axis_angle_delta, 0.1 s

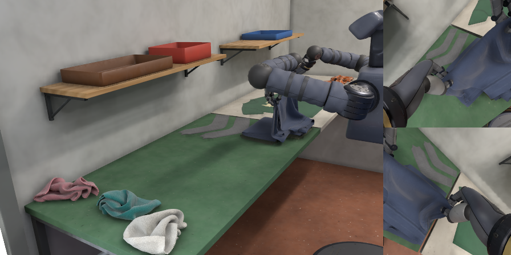R 495 -245 191, -6 -1 -100, 99 14 -6, 0, tips 25 46 121, 20 61 127, 6 54 125, -12 49 121, -28 51 109. L 487 -36 191, -6 1 -100, -99 14 6, 0, tips 22 -46 121, 21 -62 127, 4 -56 126, -12 -49 122, -28 -51 109. Base. Camera -244 1494 647, 60 -73 -32, -78 -62 -5

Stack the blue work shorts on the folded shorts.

right position: 1.6 0.1 -1.5; rotation: -0.13 -0.94 -0.30 0.2; thumb: -0.3 3.3 -2.1; index: -0.1 -3.2 -1.5; middle: -0.1 -1.1 -0.6; ring: 0.0 0.0 0.0; little: 0.0 0.0 0.0
left position: 1.6 0.2 -1.5; rotation: -0.19 -0.72 0.67 0.2; thumb: 0.0 -3.3 -2.1; index: -0.2 3.2 -1.5; middle: 0.1 1.3 -0.7; ring: 0.0 0.0 0.0; little: 0.0 0.0 0.0
base: 0.0 0.0 0.0
